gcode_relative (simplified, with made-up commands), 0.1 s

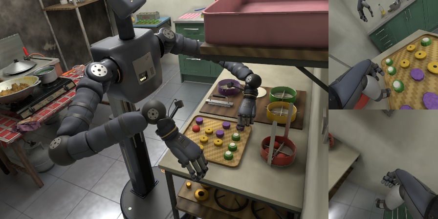R 539 -294 245, 0 0 -100, 100 0 0, 47, tips 15 16 124, 21 78 125, 4 79 125, -12 79 122, -28 81 109. L 517 159 85, -5 -16 -99, -22 96 -14, 25, tips 15 -19 124, 15 -74 125, 7 -43 74, -10 -40 66, -22 -39 60. Base. Camera 858 -731 833, -56 62 -55, 79 60 -14

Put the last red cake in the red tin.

T1 G91 G1 X0.0 Y0.0 Z0.0 A0.0 B0.0 C0.0 S47.7
T2 G91 G1 X-13.6 Y-2.3 Z-1.7 A0.0 B-1.9 C-3.6 S25.2
